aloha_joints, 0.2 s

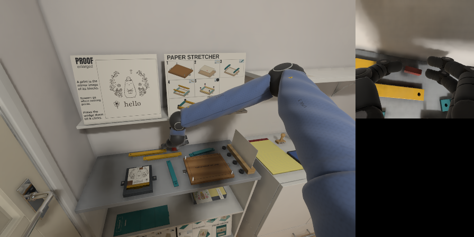R joints 107 35 -124 113 -57 -41 -110, 875 -208 45, 69 -11 -72, -1 -99 15, 47, tips 0 -36 159, 15 34 160, -15 34 160. Torso joints 596. Base. Head -16 28. Camera 145 -30 640, 85 -23 -47, -27 -96 0
[1.873, 0.613, -2.167, 1.977, -1.000, -0.707, -1.921, 0.31, 0.000, -0.036, 0.159, 0.015, 0.034, 0.160, -0.015, 0.034, 0.160, 0.596, 0.000, 0.000, 0.000, -0.271, 0.485]

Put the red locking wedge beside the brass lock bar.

[1.858, 0.614, -2.171, 1.966, -0.980, -0.719, -1.937, 0.31, 0.000, -0.035, 0.159, 0.015, 0.033, 0.160, -0.015, 0.033, 0.160, 0.597, 0.000, 0.000, 0.000, -0.271, 0.485]
